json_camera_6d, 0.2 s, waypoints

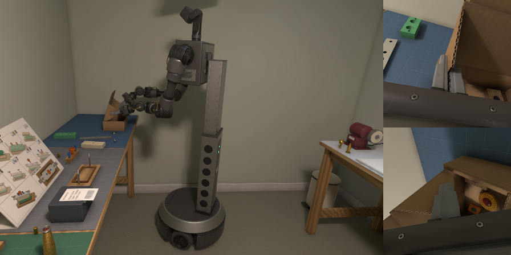R -592 -173 1934, -78 63 -6, 54 72 44, 0. L -579 -103 1723, -96 26 -9, -17 -32 93, 2. Base. Camera 596, 6 -95 -31
{"right": {"position": [-0.592, -0.173, 1.934], "rotation": [-0.323, -0.310, 0.894, 0.539, 0.716, 0.443], "gripper": 0.000}, "left": {"position": [-0.579, -0.103, 1.723], "rotation": [-0.219, -0.910, -0.353, -0.171, -0.320, 0.932], "gripper": 0.002}, "base": [0.000, 0.000, 0.000]}

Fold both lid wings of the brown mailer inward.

{"right": {"position": [-0.583, -0.159, 1.939], "rotation": [-0.325, -0.309, 0.894, 0.539, 0.716, 0.443], "gripper": 0.000}, "left": {"position": [-0.570, -0.092, 1.730], "rotation": [-0.057, -0.939, -0.338, -0.161, -0.325, 0.932], "gripper": 0.000}, "base": [0.000, 0.000, 0.000]}
